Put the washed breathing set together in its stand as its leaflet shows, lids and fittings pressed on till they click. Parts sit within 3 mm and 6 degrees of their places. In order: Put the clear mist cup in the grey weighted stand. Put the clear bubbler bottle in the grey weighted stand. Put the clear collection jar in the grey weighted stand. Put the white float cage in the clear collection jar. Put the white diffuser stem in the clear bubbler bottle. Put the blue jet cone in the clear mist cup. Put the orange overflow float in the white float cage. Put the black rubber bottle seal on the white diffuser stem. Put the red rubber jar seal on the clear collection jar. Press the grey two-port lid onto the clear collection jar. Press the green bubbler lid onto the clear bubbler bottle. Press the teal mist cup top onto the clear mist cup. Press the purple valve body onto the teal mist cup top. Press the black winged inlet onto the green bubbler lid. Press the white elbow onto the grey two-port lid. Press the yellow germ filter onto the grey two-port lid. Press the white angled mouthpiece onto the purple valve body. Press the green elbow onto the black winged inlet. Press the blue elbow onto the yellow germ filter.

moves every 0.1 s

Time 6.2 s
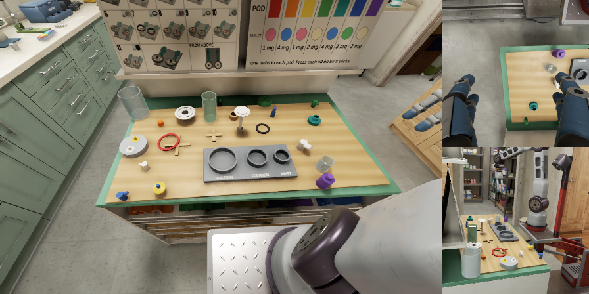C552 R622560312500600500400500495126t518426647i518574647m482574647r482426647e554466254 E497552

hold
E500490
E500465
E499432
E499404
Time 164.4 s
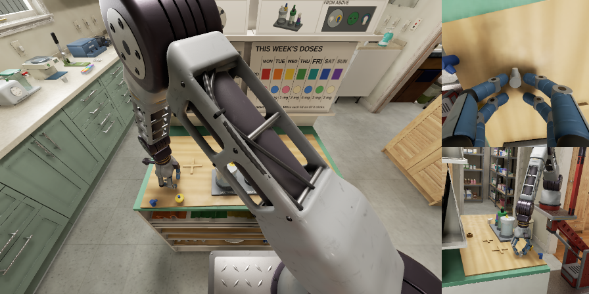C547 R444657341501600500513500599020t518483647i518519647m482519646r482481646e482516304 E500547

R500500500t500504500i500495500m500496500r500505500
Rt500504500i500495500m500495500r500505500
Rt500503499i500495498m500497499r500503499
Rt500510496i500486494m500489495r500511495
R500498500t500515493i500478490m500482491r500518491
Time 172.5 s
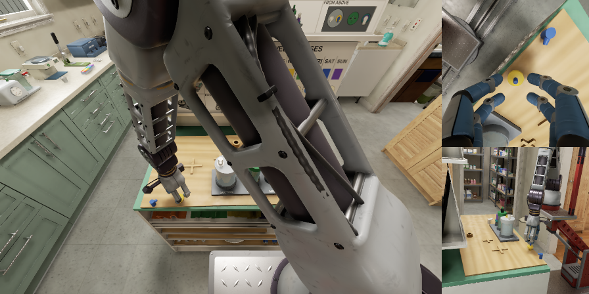C547 R455645321500600500429500571039t519473646i518527646m482527646r482473646e489499292 E500547

R500504500
R500509499
R499516499
R499520500
R499519500
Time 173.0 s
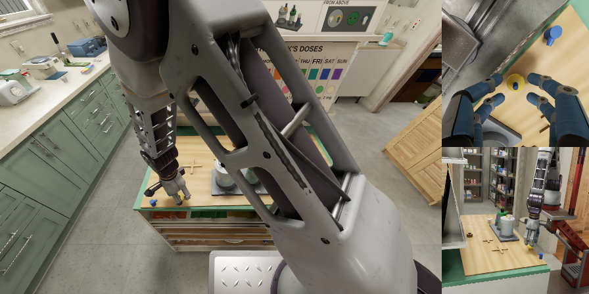C547 R455651321500600500429500570039t519473646i518527646m482527646r482473646e486503294 E500547

R500515500
R500510500
R500508500
R500504500
hold
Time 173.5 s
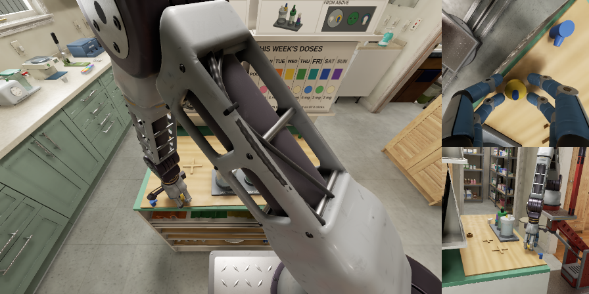C547 R455657320501600500429500570039t519473646i518527646m482527646r482473646e483507297 E500547

hold
hold
R500499500t500501500i500499500m500499500r500501500
Rt500505500i500496500m500495500r500505500
R500499500t500508500i500492500m500492500r500508500
Rt500510500i500490500m500489500r500511500
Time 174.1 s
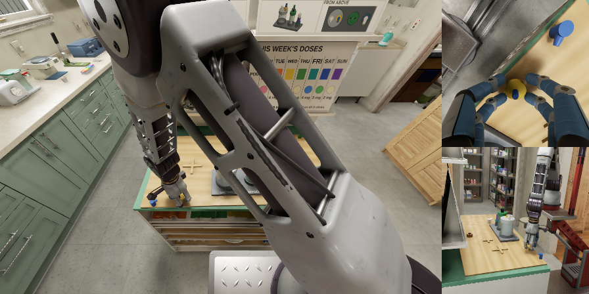C547 R455657321500600500429500570031t519477646i518524646m482523647r482477646e483507296 E500547

Rt500501500i500499500m500498500r500502500
Rt500505499i500494499m500493498r500507498
Rt500502500i500499500m500498500r500502500
Rt500504500i500496500m500496500r500503500
Rt500499501i500501501m500501501r500499501
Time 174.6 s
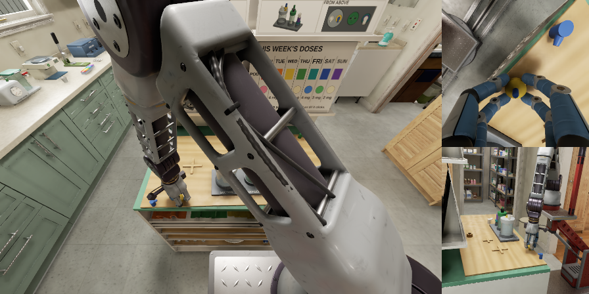C547 R455656321500600500429500570019t519484647i518518646m482516647r482484646e483507296 E500547

Rt500502499i500496499m500496498r500504498
Rt500506497i500491496m500491496r500509496
Rt500509496i500487495m500488495r500512495
Ri500489496
Rt500507498
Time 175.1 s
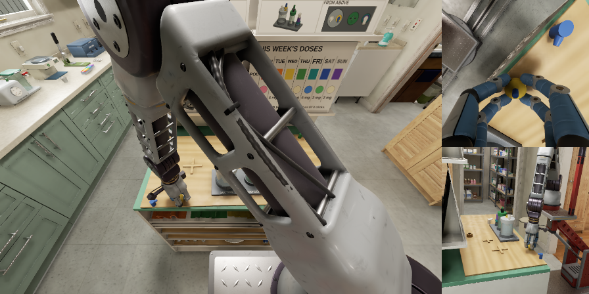C547 R455656321500600500429500570015t519485645i518516645m482514645r482486645e483507296 E500547

hold
R500499500
R500492500
R500483500
R501470501500502500500
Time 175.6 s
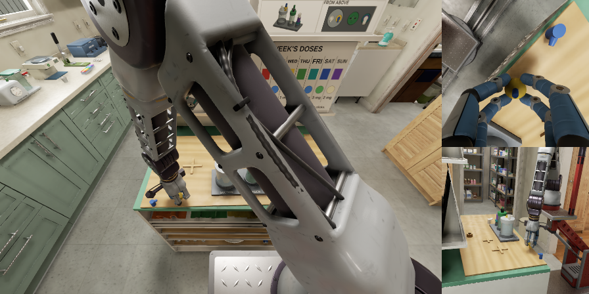C547 R455653321500600500429500570015t519485646i518516645m482514645r482486645e485504295 E500547

R503460502500505500500
R510452504500511500500
R518450507499515500500
R527452511499517500500
R534457514499518499500
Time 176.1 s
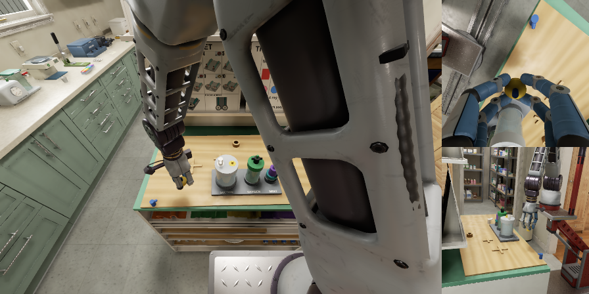C547 R464626324499600500448500585015t519485646i518516645m482514645r482486645e502488287 E500547

R539462517500518499500
R543467518500518499500
R546473519500518499500
R548478520500518500500
R551484521500518500500
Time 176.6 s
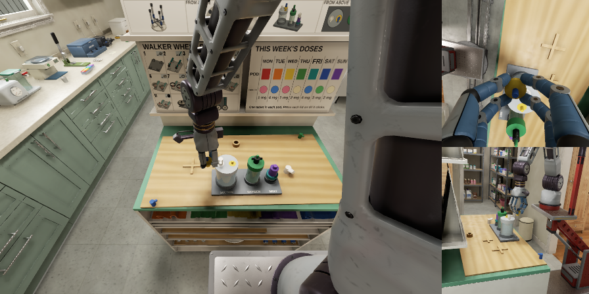C547 R489611335499600500479500598015t519485646i518516645m482514645r482486645e521478281 E500547

R551490521500517499500
R546501519499514499500
R539510516500511499500
R525516511500506499500
R512516505500502499500
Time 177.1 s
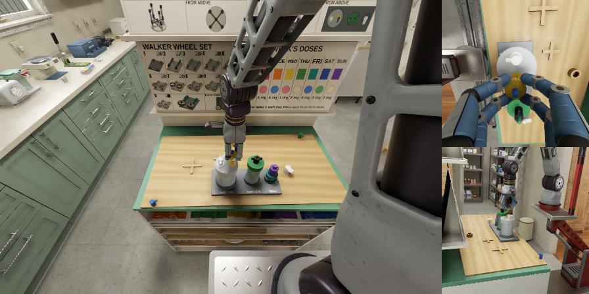C547 R508613343499600499499501600015t519485646i518516645m482514645r482486645e530478286 E500547

R504510502
hold
hold
hold
R500501500
R500503501
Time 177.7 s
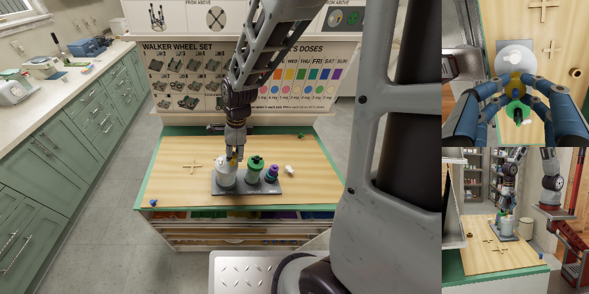C547 R509615343500600499499501600015t519485646i518516645m482514645r482486645e530479288 E500547

R499505501500500501500
R499505501t499507497m501491497
R500505500
R500505500
R500505500
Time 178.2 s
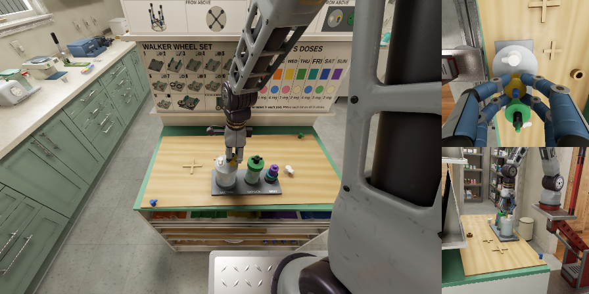C547 R509618344499600499499501600014t519486646i518516645m482514645r482486645e529480290 E500547

R500505500
R500505500
R500505500
R500505500
R500505500
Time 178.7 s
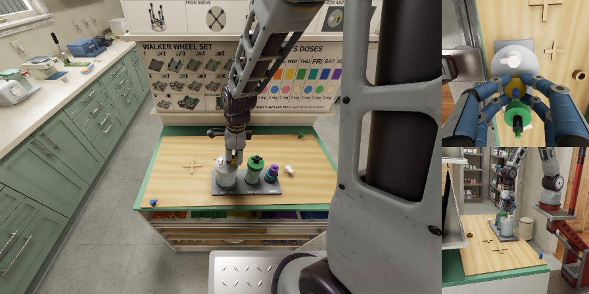C547 R509621344499600499499501600014t519486646i518516645m482514645r482486645e529481292 E500547

R500504500
R500504500
R500504500
R500504500
R500502500
R500501500
R500500500
hold
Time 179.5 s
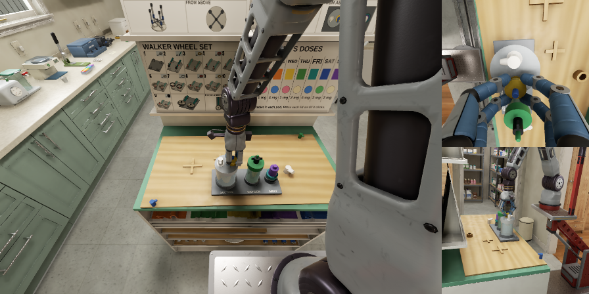C547 R509622344499600499499501600016t519485646i518516646m482515645r482485645e528482293 E500547

hold
Rt500505498i500492498m500493498r500507498
R500500500t500502499i500497499m500498499r500502499
Rt500499500i500501500m500501500r500499500
R500500500
Rt500499500i500501500m500501500
Rt500499500i500501500m500501500r500499500
Rt500497500i500503500m500503500r500497500
R500499500t500492500i500508500m500509500r500492500
R500493500t499489501i500510501m500511501r500489501
R501484501500501500500t500493501i500507501m500508501r500492501
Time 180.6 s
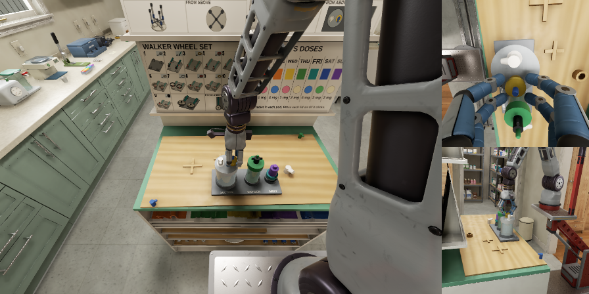C547 R509620343499600499499501600035t518474646i518525646m482524646r482476646e529481292 E500547

R506474502500504499500i500503501
R515468503500509497500
R531472505499515494500r500499500
R546481508499521492500
R553492509498524492500
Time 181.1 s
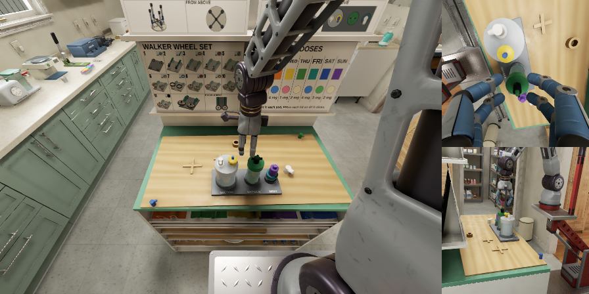C547 R522607346506600498521501598038t519473647i518527647m482526646r482473646e535476284 E500547

R555499509497525491500
R555507510496524491500
R554511510496524491500
R554516510495525492500
R552521510495525492500
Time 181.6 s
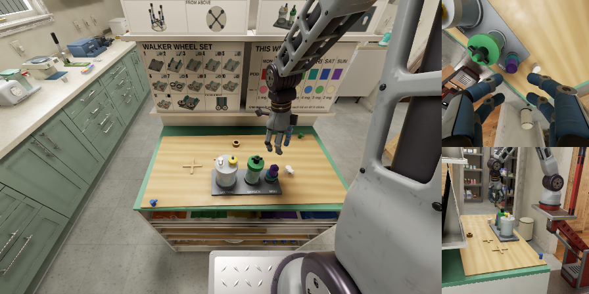C547 R555612351517597483566502575038t519473647i518527647m482526646r482473646e544481295 E500547

R549527509494524492500
R546532508493524493500
R540540508493524494500
R532545506493523495500
R520546504494518496500
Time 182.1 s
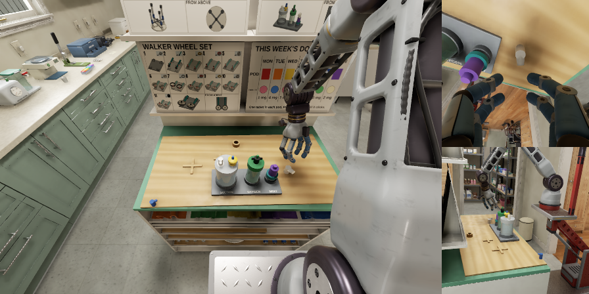C547 R576631355515592463592501540038t519473647i518527647m482526646r482473646e556498317 E500547

R511543502496513497500
R503533501498507499500
R501522500500503500500
R500510500
R500503500
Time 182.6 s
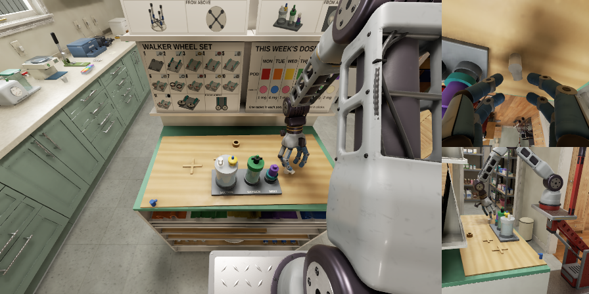C547 R577644355513591460595500531038t519473647i518527647m482526646r482473646e560510327 E500547

hold
hold
R500504500
R500510500
R500516499
R499519499
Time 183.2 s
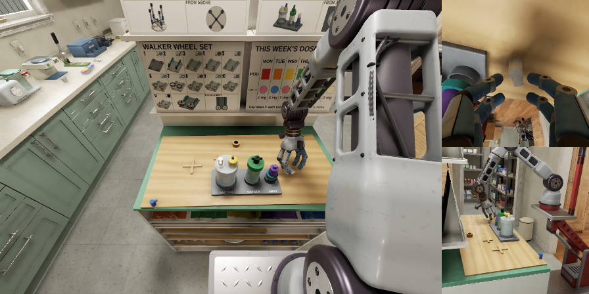C547 R577649355513591460595500531038t519473647i518527647m482526646r482473646e560512329 E500547

R500517500
R500514500
R500510500
R500508500
R500504500
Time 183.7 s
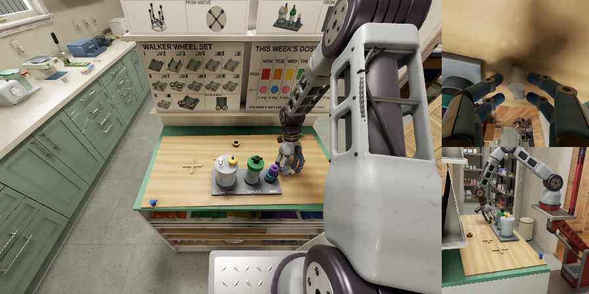C547 R577655355513591460595500531038t519473647i518527647m482526646r482473646e561517332 E500547

hold
hold
Rt500504500i500496500m500497500r500503500
R501499501t500507500i500493500m500493500r500506500
Rt500510500i500490500m500490500r500510500
R500499500t500505500i500494500m500490500r500510500
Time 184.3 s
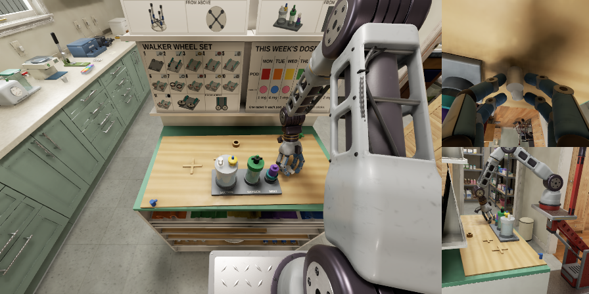C547 R577655355513591460595500531028t519478647i518523647m482523647r482477646e561517332 E500547

Rt500505500i500494500m500495500r500505500
Rt500502499i500498499m500498500
Rt500510496i500486495m500488495r500511496
Rt499518492i500474488m500476489r500523489
R500499500t499524489i500467483m500469483r500531484
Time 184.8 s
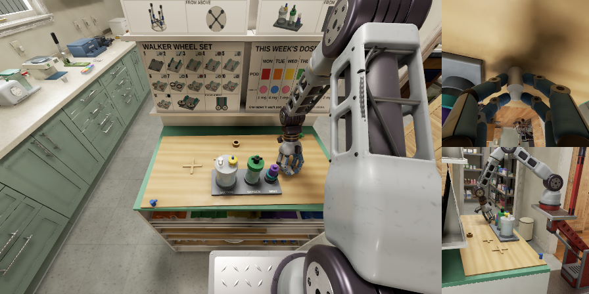C547 R577655355513591460595500531020t519483646i518518647m482516646r482484646e561517332 E500547

R500493500m500471484r500529484
R500484500500501500500m500472485r500527486
R499472500500503500500
R497462498499505500500
R489455493499508500500
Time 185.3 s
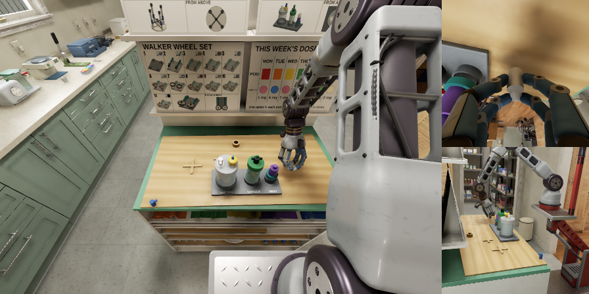C547 R577644354511591459596500528018t518484646i518517646m482515645r482486645e560509327 E500547

R479454489499511500500
R470458485499512500500
R465464481499511500500
R464473480499510500500
R466482482499509501500
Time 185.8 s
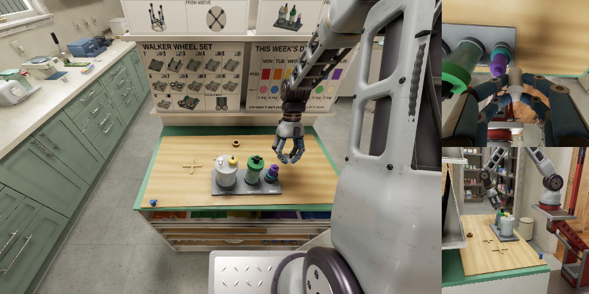C547 R561623346504590457600500509018t518484646i518517646m482515645r482486645e553494313 E500547

R474495487499506501500
R483502491499503501500
R492505496
hold
hold
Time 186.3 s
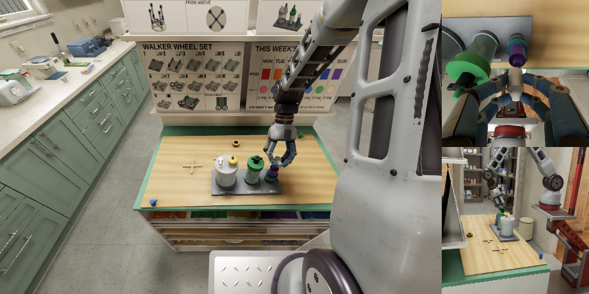C547 R552623342500590456600501503018t518484646i518517646m482515645r482486645e550492311 E500547

hold
hold
R501502501499500500500t501522489i499468483m499472486r499525487
R502504502498500500500
R502505503497501500500
R502505503497501500500
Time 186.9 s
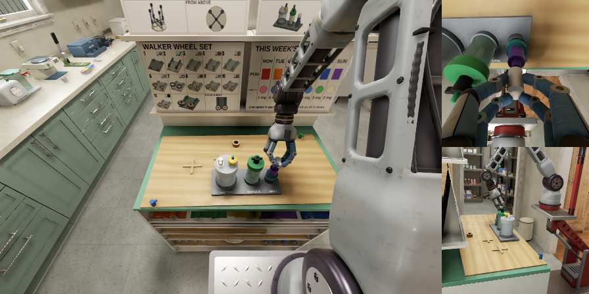C547 R553624342500589454600502502018t519484646i518517646m482512645r482488644e550494313 E500547

R501505502497500500500i499467482m499476487r499523488
R500505501
R500505500
R500506500
R500506500
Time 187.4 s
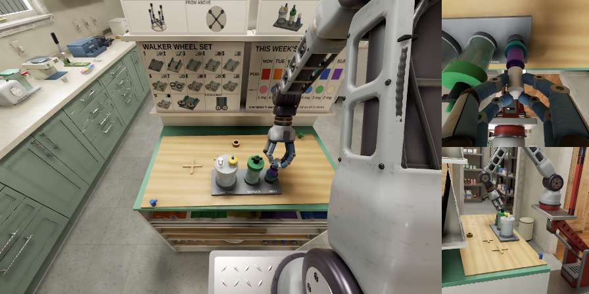C547 R553627343500587451600502502018t519484646i518517646m482512645r482488645e550497316 E500547

R500505500
R500505500
R500507500
R500508500
R500509500i499468483m499476487r499523488
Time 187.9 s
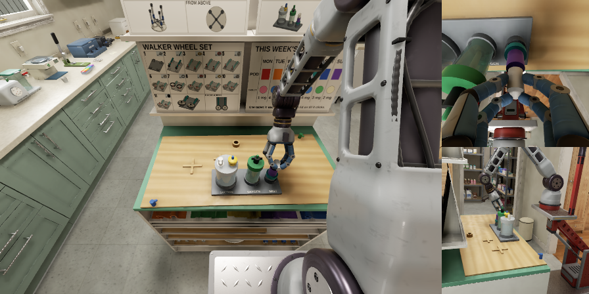C547 R553628343500587451600502502017t519484646i518517646m482512645r482488645e550498317 E500547

R500500500i500469484m500474486r500525486
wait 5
R500500500
hold
hold
hold
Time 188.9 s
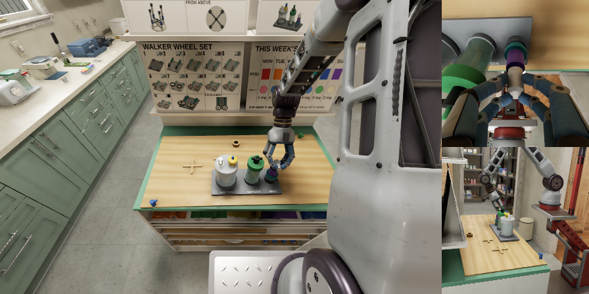C547 R553628343500587451600502502018t519483646i518517646m482512645r482488645e550497317 E500547

Rt499519492i500473487m500477488r500522489
Rt500508497i500488496m500490496r500510496
Rt501500500i500500501m500501500r500499500
Rt501500500i500501500
Rt500500499r500499500
Rt500500499i500500499m500501500r500498500
Rt500498499i500501499m500503500r500497500
Rt499494500i500506500m500509501r500491501
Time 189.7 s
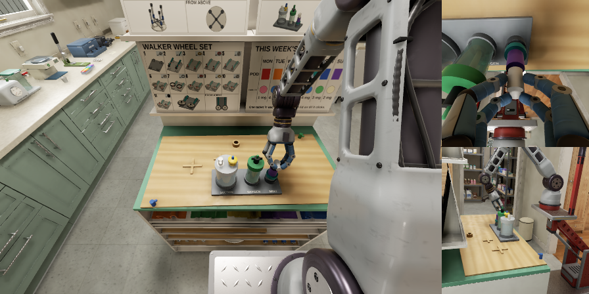C547 R553628343500587451600502502023t519481646i518520646m482514645r482486645e550497317 E500547

Rt499491500i500509500m500512501r500488501
Rt499494501i500506500m500510501r500490501
Rr500494501
Ri500501500
Rm500502500
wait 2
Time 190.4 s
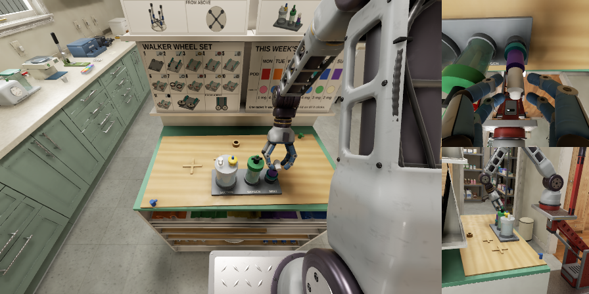C547 R553628343500587451600502502038t518473647i518527646m482527646r482474646e550497317 E500547

R500494500
R500488500501500500500
R500483500504500500500
R500483499506500500500
R500488499
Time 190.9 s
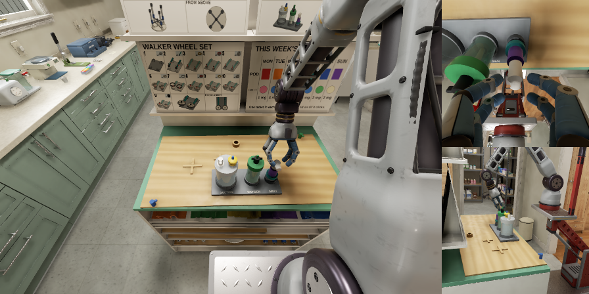C547 R553622343500590456600502502038t518473647i518527646m482527646r482474646e550492311 E500547

hold
hold
hold
R500499498511500499500t500502500i500499500m500499500r500501500
R499499496521500499500t500505500i500496500m500496500r500505500
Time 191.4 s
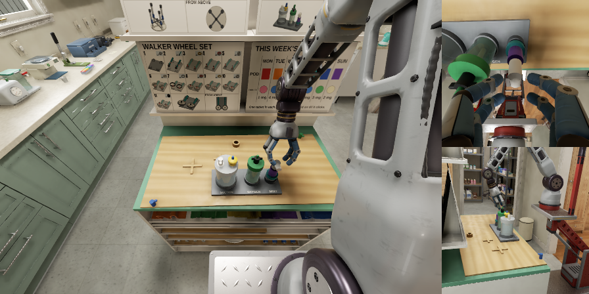C547 R554621342500592462600501502038t518474647i518527646m482527646r482474646e550489307 E500547

R499497494522500500500t500505500
R500500497517500500500t500505500i500496500m500496500r500505500
R500499498509501500500t500505500i500496500m500496500r500505500
Rt500505500i500496500m500496500r500505500
R500500500500500500500t500505500i500496500m500496500r500505500
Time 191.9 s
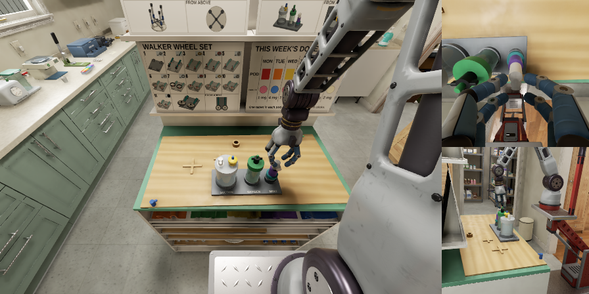C547 R553621342500599486600500502025t518481647i518522646m482522646r482480646e550482296 E500547

Rt500505500i500496500m500496500r500505500
R500500500t500505500i500496500m500496500r500505500
Rt500505500i500496500m500496500r500505500
Rt500505500i500496500m500496500r500505500
Rt500505500i500496500m500496500r500505500
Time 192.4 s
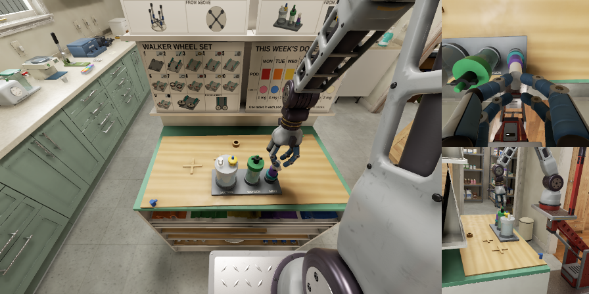C547 R553621342500599486600500502010t518490647i518515646m482515646r482488647e550482296 E500547

Rt500505500i500496500m500496500r500505500
Rt500505500i500496500m500496500r500505500
Ri500496500m500496500r500505500
Ri500496500m500496500
R500502500i500496500m500496500
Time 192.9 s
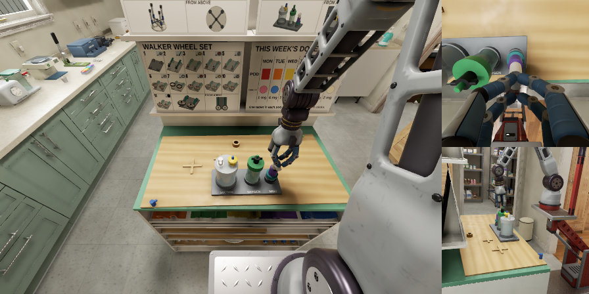C547 R553621342500599486600500502000t518496647i518511646m482510646r482494647e550482296 E500547

R500504500i500495500m500495500
R500505500i500495500m500495500
R500505500t500503498i500496498m500496498r500505498
R500505500t500510495i500487493m500488493r500514493
R500505500t500518491i500477487m500477487r500525486
